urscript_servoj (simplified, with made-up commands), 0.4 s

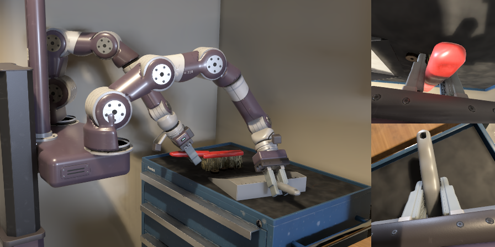R joints 10 55 15 72 130 -55 130, 503 -409 991, -17 -61 -78, -97 25 1, 26. L joints -36 1 78 69 83 -12 -65, 461 -48 1004, 56 -16 -81, 27 96 0, 26. Torso joints 819. Camera -419 -1194 1435, 58 79 -21, 81 -59 2
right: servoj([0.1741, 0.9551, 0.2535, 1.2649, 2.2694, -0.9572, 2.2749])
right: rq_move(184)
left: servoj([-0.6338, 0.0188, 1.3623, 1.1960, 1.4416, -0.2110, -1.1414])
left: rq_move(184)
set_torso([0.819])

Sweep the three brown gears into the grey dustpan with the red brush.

right: servoj([0.1734, 0.9572, 0.2514, 1.2626, 2.2733, -0.9629, 2.2701])
right: rq_move(255)
left: servoj([-0.6912, 0.0866, 1.2920, 1.2061, 1.4948, -0.2528, -1.1313])
left: rq_move(255)
